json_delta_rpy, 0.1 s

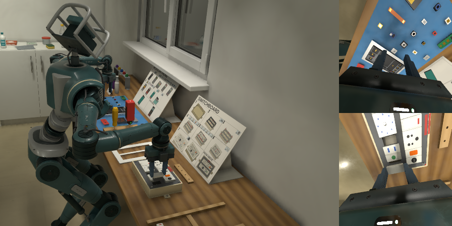R 268 -483 93, 0 0 -100, 100 0 0, 44. L 299 457 117, 0 0 -100, 91 41 0, 48. Base. Camera -203 -1465 814, 42 82 -38, 90 -42 9

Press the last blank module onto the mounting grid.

{"right": {"position": {"x": 0.2, "y": -0.1, "z": -0.7}, "grip": 0.30}}
